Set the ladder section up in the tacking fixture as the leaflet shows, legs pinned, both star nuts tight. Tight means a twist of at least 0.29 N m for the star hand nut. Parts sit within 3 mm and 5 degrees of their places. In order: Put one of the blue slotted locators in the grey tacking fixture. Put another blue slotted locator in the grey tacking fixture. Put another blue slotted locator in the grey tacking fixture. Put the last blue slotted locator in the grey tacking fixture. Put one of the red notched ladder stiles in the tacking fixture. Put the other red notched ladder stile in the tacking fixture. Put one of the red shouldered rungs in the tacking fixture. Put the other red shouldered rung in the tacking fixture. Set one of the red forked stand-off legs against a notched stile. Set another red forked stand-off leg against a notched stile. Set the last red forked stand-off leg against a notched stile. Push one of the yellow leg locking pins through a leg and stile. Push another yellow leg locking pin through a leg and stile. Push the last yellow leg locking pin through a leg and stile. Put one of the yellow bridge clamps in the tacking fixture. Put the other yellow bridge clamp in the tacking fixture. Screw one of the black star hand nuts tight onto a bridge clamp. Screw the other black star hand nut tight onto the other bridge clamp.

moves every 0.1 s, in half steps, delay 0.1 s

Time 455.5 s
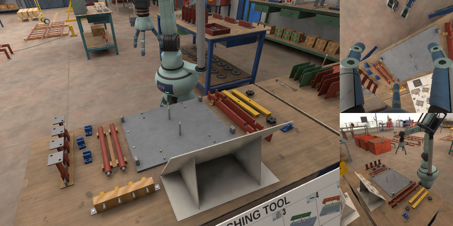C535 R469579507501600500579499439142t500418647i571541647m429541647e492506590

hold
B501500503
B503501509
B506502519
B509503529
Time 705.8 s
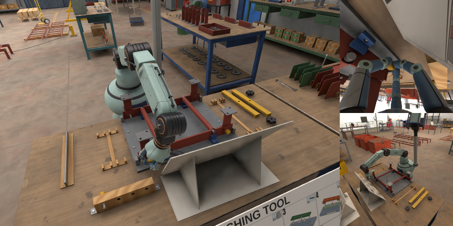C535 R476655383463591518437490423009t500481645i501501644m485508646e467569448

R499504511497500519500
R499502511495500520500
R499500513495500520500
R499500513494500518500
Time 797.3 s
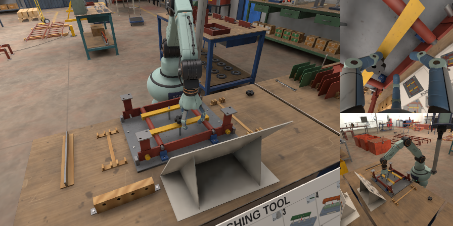C535 R519640428501600501549500413068t500459647i536521646m463521646e511531501

R487500468500490500500
R481502474500490500500t500501500
R475502482498490501500t500497500
R469502492498492501500t500495501
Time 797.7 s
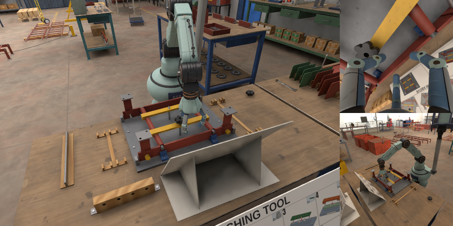C535 R517640422501600501555500416063t500466646i536521646m463521646e511535497

R468500502500492500500t500493501
R468500513500492500500t500492501
R473502524500492500500t500491501
R482502532500492500500t500490501
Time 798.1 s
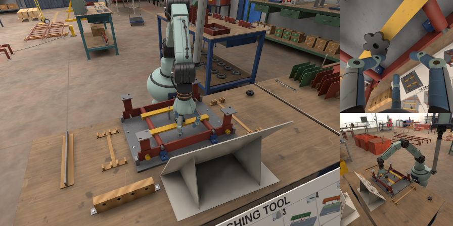C535 R511640421501600500560500420064t500465646i536521646m463521646e508534497

R494502539502492499500t500489502
R505502544502492499500t500489502
R517500539500494500500t500494501
R525500533500494500500
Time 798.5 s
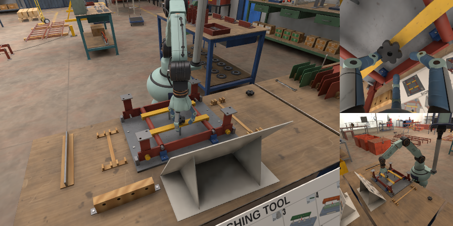C535 R508640428501600500565500424070t500455647i536521646m463521646e507530501

R530500521500494500500t500501500
R534500512500492500500t500503500
R535500501500492500500t500506499
R535500491499492498500t500507499
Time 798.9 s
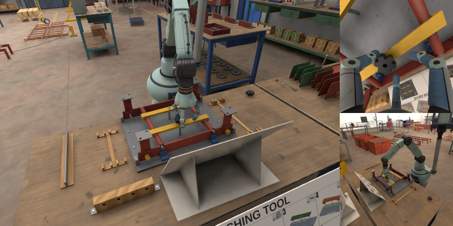C535 R514640433501600500569500428073t500450647i536521646m463521646e510528505

R530500480499494498500t500509499
R523500471500492500500t500510499
R511500464500490500500t500511499
R497500459498490501500t500511499
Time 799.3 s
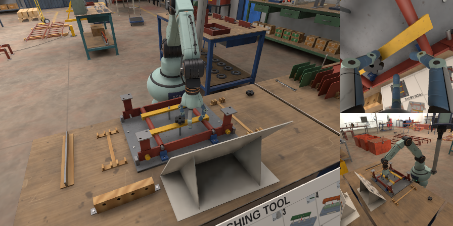C535 R521640431501600501573500431072t500452647i536521646m463521646e512530503

R484500465500490500500t500506499
R478500473499490498500t500501500
R473502482499490498500t500499500
R469502492500490500500t500496501
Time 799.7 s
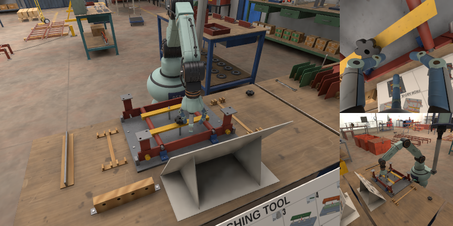C535 R519640424501600501577500436063t500465645i536521646m463521646e512534499

R467502500498492501500t500494501
R468502511498492501500t500492501
R473500524500492500500t500491501
R478500535502492499500t500489502
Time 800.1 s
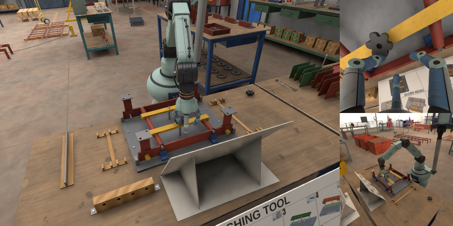C535 R513640423501600500581499442063t500466645i536521646m463521646e509533499

R491502544502494499500t500487502
R504502547500494500500t500490501
R515500540500494500500
R523500531502494499500t500499500
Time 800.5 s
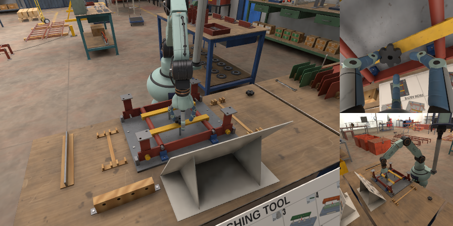C535 R511640431501600500585499447071t500454647i536521646m463521646e508529503

R528500521502494499500t500502500
R532500512500492500500t500505500
R535500501500492500500t500507500
R535500491500492500500t500508500
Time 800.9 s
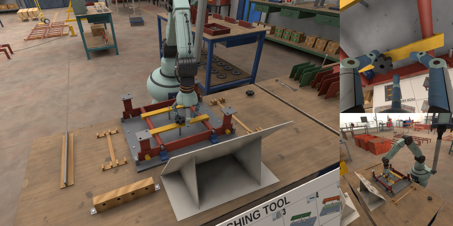C535 R516640436501600500588499452074t500450647i536521646m463521646e510527506

R530500480500492500500t500510500
R521500470500492500500t500511499
R508500461498490501500t500511499
R497502459500488500500t500506499
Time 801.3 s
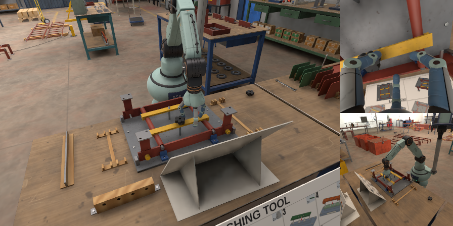C535 R523640434501600501590500456069t500457647i536521646m463521646e513529504

R487502466499490498500
R479500475499490498500t500499500
R473500482498490501500t500496500
R467502492498492501500t500494501
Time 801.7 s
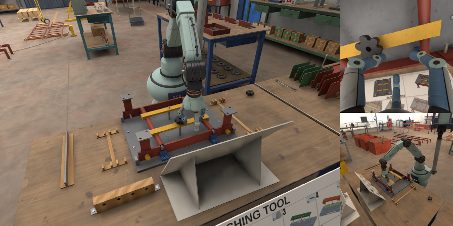C535 R521640427501600501593499463063t500465646i536521646m463521646e512532500

R466502503500492500500t500493501
R466502513500492500500t500491501
R472502526500492500500t500490502
R479502539502492499500t500488502
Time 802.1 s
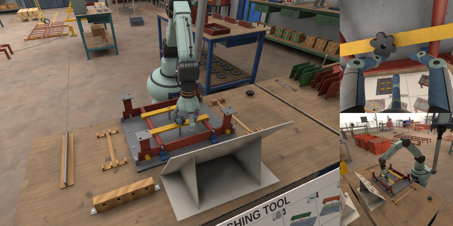C535 R515640426501600500595499469063t500466645i536521646m463521646e510532500

R490502546502494499500t500491501
R501500541500496500500t500496500
R511500534500494500500t500499500
R520500530502492499500t500502500
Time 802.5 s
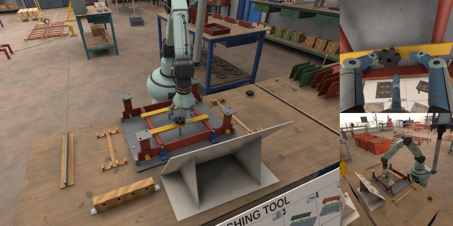C535 R512640434501600500597499475072t500452647i536521646m463521646e509528505

R527502522502494499500t500504500
R529500515500494500500t500506500
R528500505500494500500t500509500
R525500500500496500500t500512499
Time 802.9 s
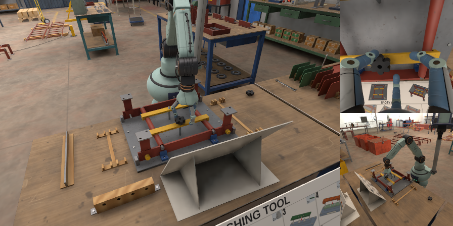C535 R517641439501600501598499480075t500448647i536521646m463521646e511525508

R518502504t500514499
R511502510t500517498
R493502512t500517498
R470500510t500512498
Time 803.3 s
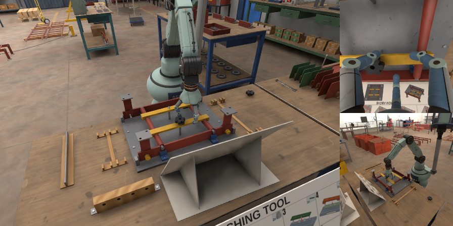C535 R520641441501600501598499481070t500456647i536521646m463521646e512525509

R451500496t500500501
R447500481t500494501
R458500468
R474500464t500495500
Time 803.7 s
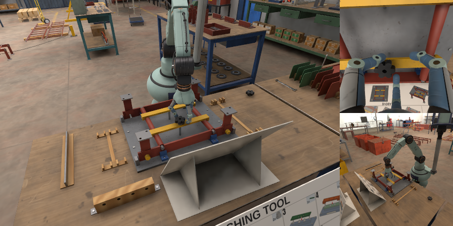C535 R511641440501600501598499482065t500463646i536521646m463521646e508525509

R489500474
hold
R500500500
hold
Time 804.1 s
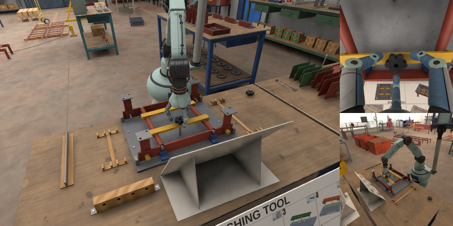C535 R508641435501600501598499482068t500458646i536521646m463521646e507527505

Rt500505500i496498500m504498500
R498500501498502501500
R499502502498506501500i496498500m504498500
Rt500505500i496498500m504498500
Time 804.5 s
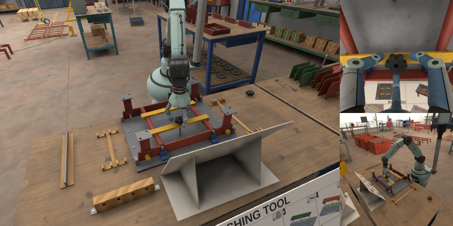C535 R507641435501600500598499481061t500462646i533519647m466520646e507527505

R500500500t500505500i496498500m504498500
Rt500505500i496498500m504498500
Rt500505500i496498500m504498500
Rt500505500i496498500m504498500
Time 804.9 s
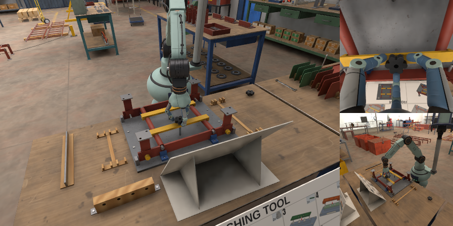C535 R507641435501600500598499479051t500468646i529517646m470517646e507527506

Rt500505500i496498500m504498500
Rt500505500i496498500m504498500
Rt500505500i496498500m504498500
Rt500499500i496498500m504497500
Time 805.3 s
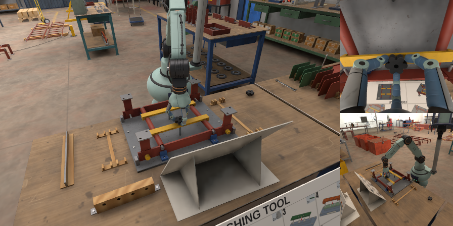C535 R507641435501600500598499479041t500473647i525515646m475515646e507527506

Rt500499500i496497500
Rt500502500i500499500m500499500
Rt500512496i488493495m512493495
Rt500522491i477487487m524487487
Rt500524489i473485484m527485484
Rt500518492i479487488m521488489
